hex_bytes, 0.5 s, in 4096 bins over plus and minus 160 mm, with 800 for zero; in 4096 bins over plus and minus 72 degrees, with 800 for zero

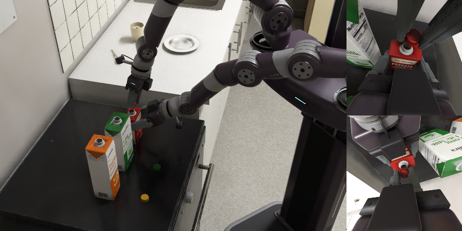R -153 920 1175, -26 97 -3, -35 -13 -93, 26. L -145 994 1169, -84 49 22, 25 0 97, 73. Camera 1092, -1 64 77, 100 1 0

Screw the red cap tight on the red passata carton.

8267FD8D5800800800D1A800800800800800800483
